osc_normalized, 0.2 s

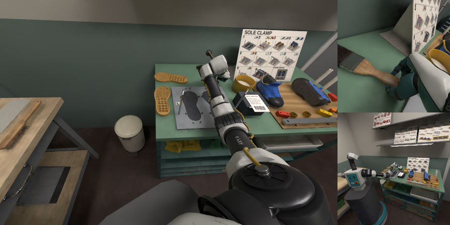R 543 -674 19, 31 -9 -95, -5 -100 8, 16, tips 16 25 124, 15 67 125, 6 45 65, -10 41 58, -22 41 52. Base. Head -30 45. Camera 116 -46 497, 53 -35 -77, -50 -87 5

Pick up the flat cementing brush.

[-0.033, -0.019, 0.000, 0.000, 0.131, 0.245, 1.00, 0.000, 0.000, 0.000, 0.000, 0.000, 0.000, 0.000, 0.000, 0.000, 0.000, 0.000, 0.000, 0.000, 0.000, 0.000, 0.000, 0.000, 0.000, 0.000, 0.000]
